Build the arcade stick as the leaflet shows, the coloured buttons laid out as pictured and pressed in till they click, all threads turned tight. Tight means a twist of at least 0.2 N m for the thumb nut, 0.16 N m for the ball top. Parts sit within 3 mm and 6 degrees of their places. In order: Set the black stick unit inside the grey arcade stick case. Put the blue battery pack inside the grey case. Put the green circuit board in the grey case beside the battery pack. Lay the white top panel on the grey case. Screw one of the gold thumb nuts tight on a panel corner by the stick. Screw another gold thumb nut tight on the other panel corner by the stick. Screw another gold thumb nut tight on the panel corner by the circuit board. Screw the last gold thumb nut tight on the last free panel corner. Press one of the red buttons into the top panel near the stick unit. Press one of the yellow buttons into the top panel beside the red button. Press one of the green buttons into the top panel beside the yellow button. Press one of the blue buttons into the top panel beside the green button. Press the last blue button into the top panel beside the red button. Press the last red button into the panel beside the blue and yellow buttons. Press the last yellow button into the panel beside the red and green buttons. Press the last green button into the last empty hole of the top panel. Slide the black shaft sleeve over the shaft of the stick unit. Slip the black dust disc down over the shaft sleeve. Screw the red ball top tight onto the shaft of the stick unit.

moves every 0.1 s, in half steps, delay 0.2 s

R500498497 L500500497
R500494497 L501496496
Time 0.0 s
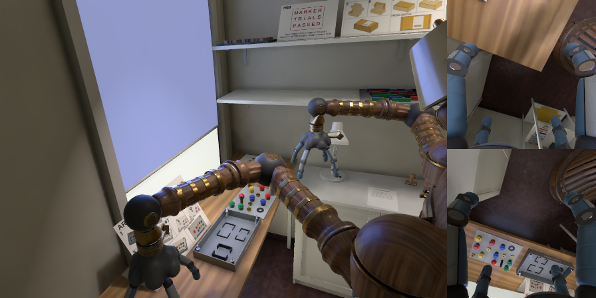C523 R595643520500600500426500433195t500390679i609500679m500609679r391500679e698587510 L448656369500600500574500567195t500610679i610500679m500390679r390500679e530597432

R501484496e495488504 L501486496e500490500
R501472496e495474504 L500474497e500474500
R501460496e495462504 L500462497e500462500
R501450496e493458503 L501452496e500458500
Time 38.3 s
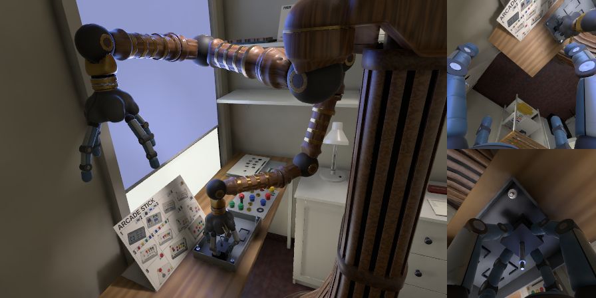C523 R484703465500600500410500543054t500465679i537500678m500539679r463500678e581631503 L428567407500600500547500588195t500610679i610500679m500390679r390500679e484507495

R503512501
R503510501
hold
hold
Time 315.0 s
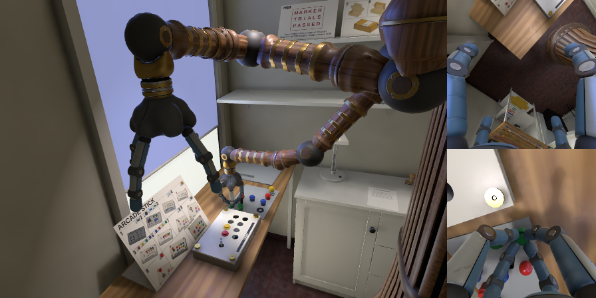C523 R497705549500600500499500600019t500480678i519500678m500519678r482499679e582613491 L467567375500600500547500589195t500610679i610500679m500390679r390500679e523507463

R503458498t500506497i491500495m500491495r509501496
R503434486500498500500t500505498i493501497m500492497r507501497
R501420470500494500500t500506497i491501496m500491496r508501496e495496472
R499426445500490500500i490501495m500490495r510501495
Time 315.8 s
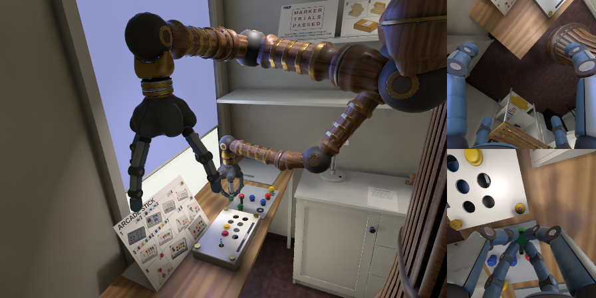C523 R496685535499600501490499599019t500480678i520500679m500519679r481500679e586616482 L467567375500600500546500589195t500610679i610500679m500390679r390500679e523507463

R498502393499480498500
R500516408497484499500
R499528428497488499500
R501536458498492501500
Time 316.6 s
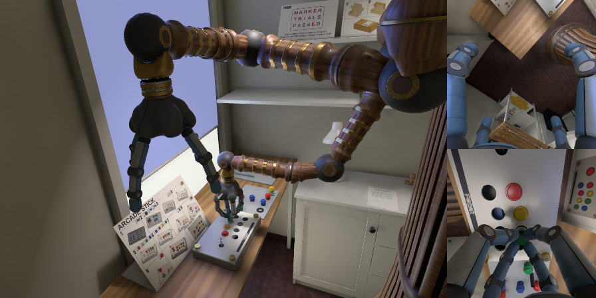C523 R494692504500600500471500596019t500480678i520499679m500519679r481500679e594620471 L467567375500600500547500589195t500610679i610500679m500390679r390500679e523507463

R503498501
hold
R503500501
R504510502
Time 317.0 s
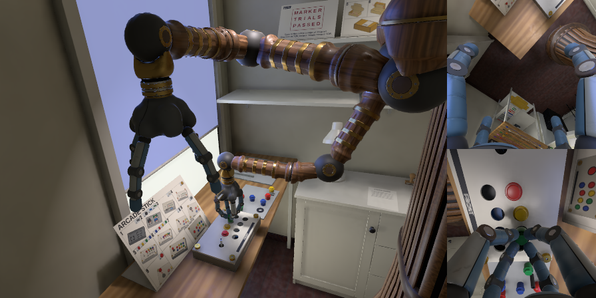C523 R494693504500600500471500596019t500480678i520499679m500519679r481500679e594620471 L467567375500600500547500589195t500610679i610500679m500390679r390500679e523507463

R503522505
R503528505
R503526501
R503520501
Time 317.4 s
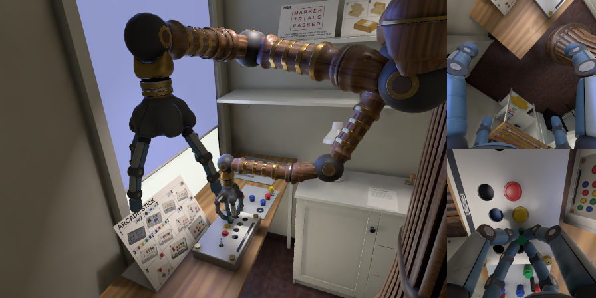C523 R494696505500600500471500596019t500480678i520499679m500519679r481500679e594620472 L467567375500600500546500589195t500610679i610500679m500390679r390500679e523507463

R503516501
R503512501
Rt500508496m501490495r511500495
R503506501
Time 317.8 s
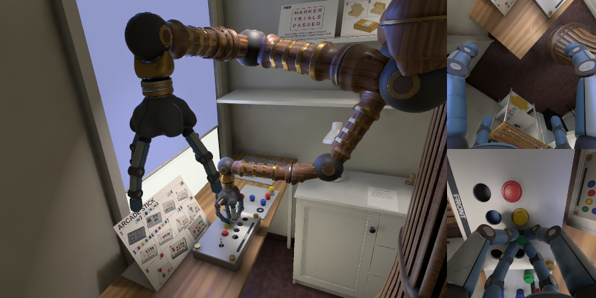C523 R494699505500600500471500596019t500480678i520499678m500519678r481499679e594620472 L467566375500600500547500589195t500610679i610500679m500390679r390500679e523507463

R503502501
R503496501
R503492501
R503490501
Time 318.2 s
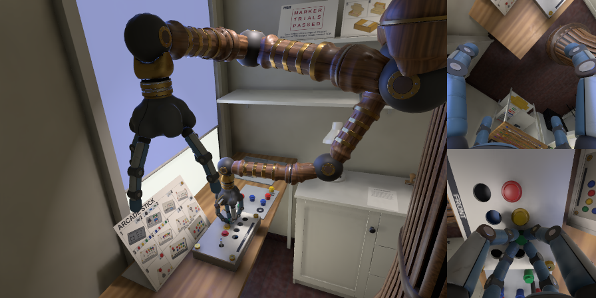C523 R494699505500600500471500596019t500479678i520499679m500519678r481499679e594620472 L467567375500600500547500589195t500610679i610500679m500390679r390500679e523507463

hold
hold
Rt500504498i494501497m500495498r509500496
Rt500497502r504501498
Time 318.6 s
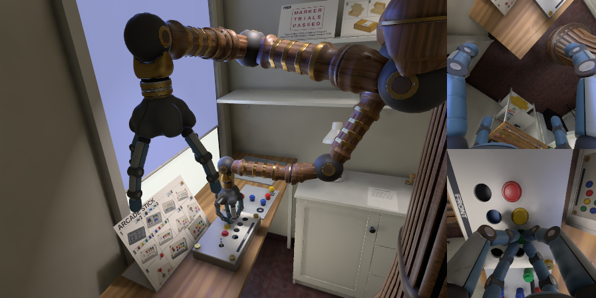C523 R494698505500600500471500596010t500484676i515499676m501514676r483499678e594620472 L467567375500600500547500589195t500610679i610500679m500390679r390500679e523507463

Rt500495502i501501500m499502500r500501499
Rt500491503i507501502m499509502r492501501
Rt500489502i512501502m499513502r487501501
Ri513500503m500512503r487501503
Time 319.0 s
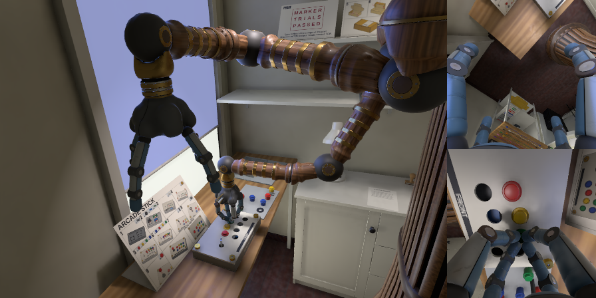C523 R494698505500600500471500596012t500482677i515499676m501514676r485499677e594620472 L467567375500600500547500589195t500610679i610500679m500390679r390500679e523507463

Ri508500501m500507501r491500502
Ri503500501r497500501
hold
R504496499
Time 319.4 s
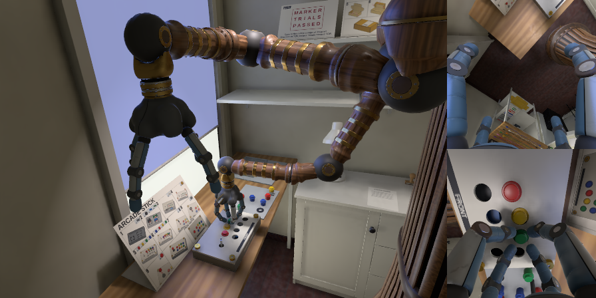C523 R494698505500600500471500596034t500473678i528500679m500527679r472500679e594620472 L467567375500600500547500589195t500610679i610500679m500390679r390500679e523507463

R504480502
R506462508
R521464534t500499500i500500499m500501500e499500503
R537478562
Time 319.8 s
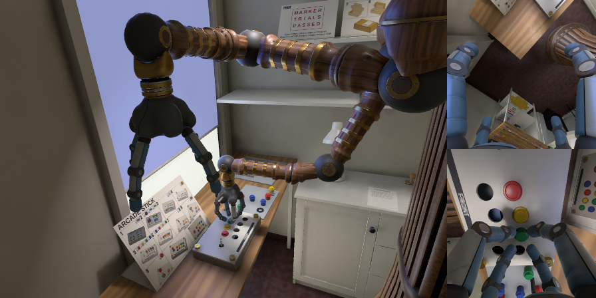C523 R494695505500600500471500596035t500472678i528500679m500527679r472500679e594620472 L467567375500600500547500589195t500610679i610500679m500390679r390500679e523507463

R548490581
R553496592500502500500
R554500594
R553500592
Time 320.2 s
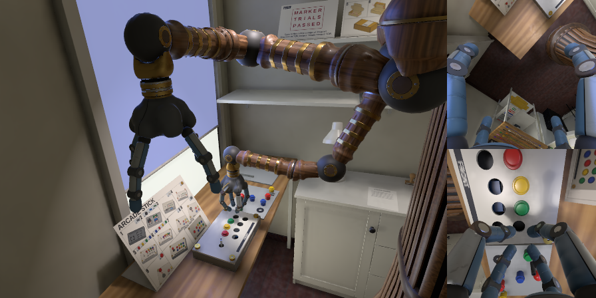C523 R502691519500600500471500596037t500472678i528500678m500528679r472500679e598622475 L467567375500600500547500589195t500610679i610500679m500390679r390500679e523507463

R553498592500502500500
R552498591
R553500592
R553502589502502499500
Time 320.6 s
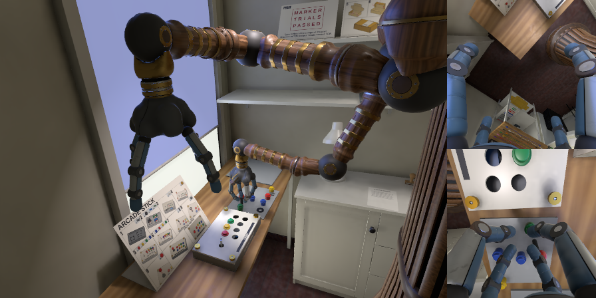C523 R514691539499600500472500596037t500472678i528500678m500528679r472500679e602625482 L467567375500600500547500589195t500610679i610500679m500390679r390500679e523507463

R548510581e490496524
R539522568
R524532539
R513536515
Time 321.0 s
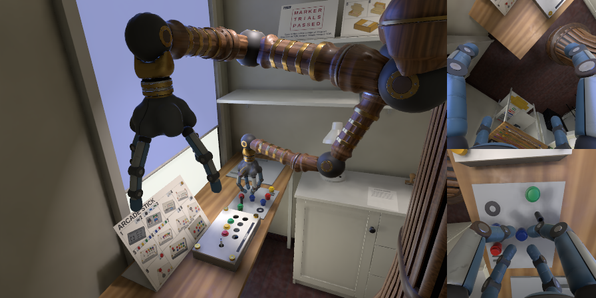C523 R524693558500600500473500596037t500472678i528500678m500528679r472500679e603626488 L467567375500600500546500589195t500610679i610500679m500390679r390500679e522507462

R504522502
hold
R501498497
hold
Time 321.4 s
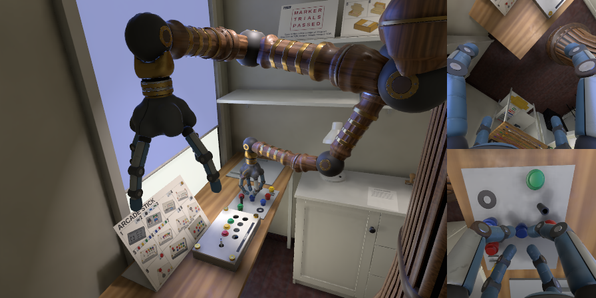C523 R526699562500600500473500596037t500472678i528500678m500528679r472500679e603626490 L467566375500600500547500589195t500610679i610500679m500390679r390500679e523507463

hold
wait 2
R501498497
hold
hold
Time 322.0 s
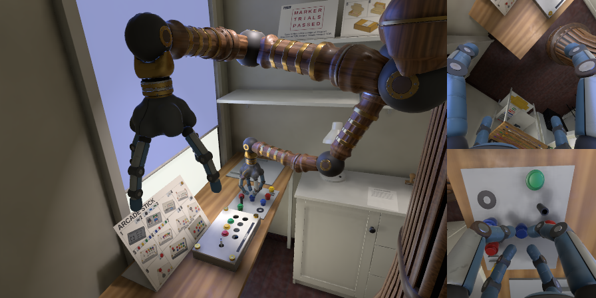C523 R526699562500600500473500596037t500472678i528500678m500528679r472500679e603626490 L467567375500600500547500589195t500610679i610500679m500390679r390500679e523507463

hold
R502512499
R503524501
R504528499
R503524498
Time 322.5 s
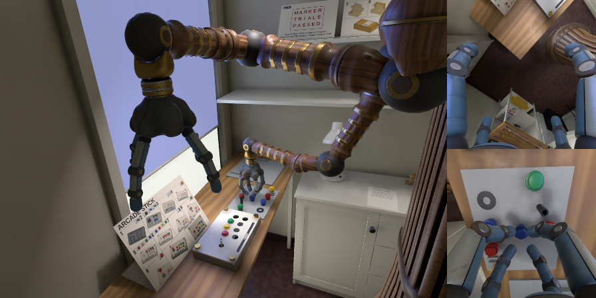C523 R526700562500600500473500596037t500472678i528500678m500528679r472500679e603626490 L467566375500600500547500589195t500610679i610500679m500390679r390500679e523507463

R502514499
hold
hold
Rt500502500i498500500m500498500r503500499
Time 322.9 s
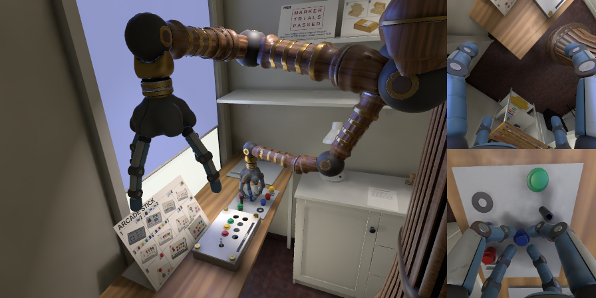C523 R526705562500600500473500596037t500472678i528500678m500528679r472500679e603626491 L467567375500600500547500589195t500610679i610500679m500390679r390500679e523507463

Rt500504500i496500500m500496500r505500499
Rm500496500r505500500
Rt500504500i496500500m500495500r504500500
Rt500504500i496500500m500495500r504500500
Rt500504500i496500500m500495500r505500500
Rt500499500i499500500m500499500r501500500
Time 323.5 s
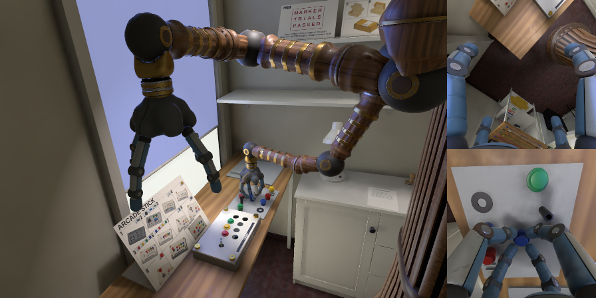C523 R526705562500600500473500596029t500476678i524500679m500524679r477500679e603626491 L467567375500600500547500589195t500610679i610500679m500390679r390500679e523507463

Rt500502498i495500497m500495497r505500497
Rt500504497i493500495m500493495r507500495
Rt500504498i493500496
Rt500504499m500495498
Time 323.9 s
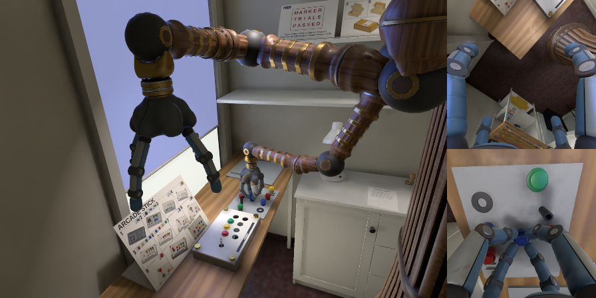C523 R526705562500600500473500596023t500478678i522500678m500521678r479500678e603626491 L467567375500600500547500589195t500610679i610500679m500390679r390500679e523507463

Rt500505499i494500498m500494498r506500498
Rt500506497i493500497m500493497r507500497
R503496501t500506497i492500496m500492496r508500496
R503482501i491500496m500491496r509500496
R501462497t500506497
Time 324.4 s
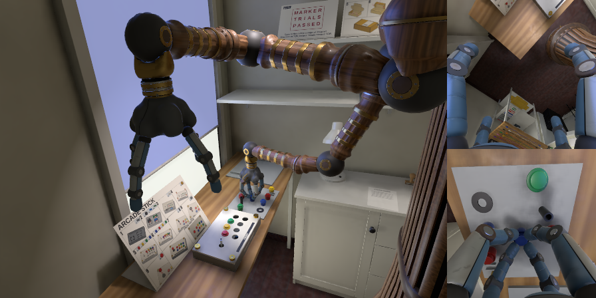C523 R526705562500600500473500596020t500479678i520500677m500520678r481500677e603626491 L467567375500600500547500589195t500610679i610500679m500390679r390500679e523507463

R495442486500502500500
R488434472
R477446448499504498500
R465464427499508498500
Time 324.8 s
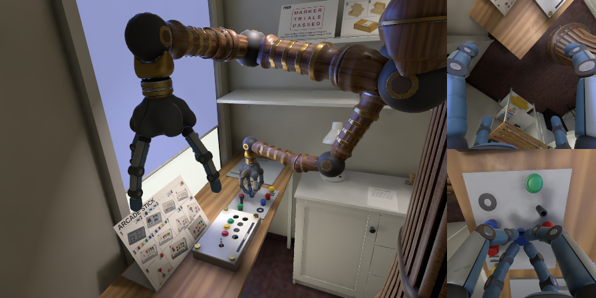C523 R525696560499600501474499597020t500479678i520500677m500519678r481500678e604626490 L467566376500600500547500589195t500610679i610500679m500390679r390500679e523507463

R457480415500508500500
R457492411500508500500e482492466
R457496411497508499500
R457496411497508499500
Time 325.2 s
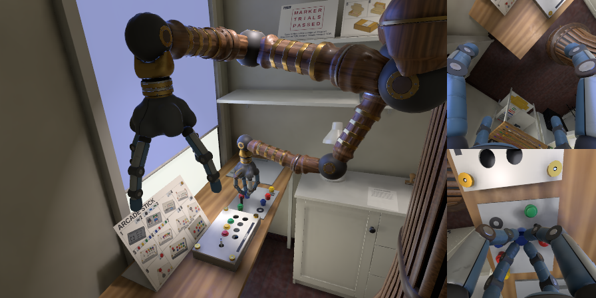C523 R517689544500600501479499598020t500479678i520500677m500519678r481500678e603626485 L467567375500600500546500589195t500610679i610500679m500390679r390500679e523507463

R459496414500508500500
R459496414500508500500
R464498423498508501500
R472504437498506501500
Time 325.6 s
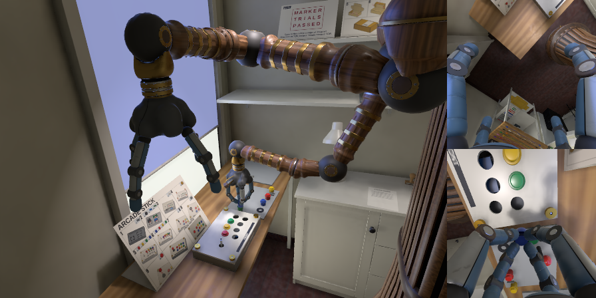C523 R507689525500600501485499599020t500479678i520500677m500519678r481500678e600624477 L467567375500600500547500589195t500610679i610500679m500390679r390500679e523507463

R484516462
R494524487
R502518499
hold
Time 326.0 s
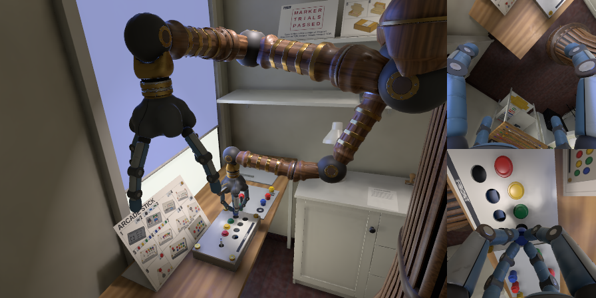C523 R501691513500600500489500599020t500479678i520500677m500519678r481500678e598623473 L467567375500600500547500589195t500610679i610500679m500390679r390500679e523507463

hold
Rt500507496i492499496r508500496
hold
R503500501
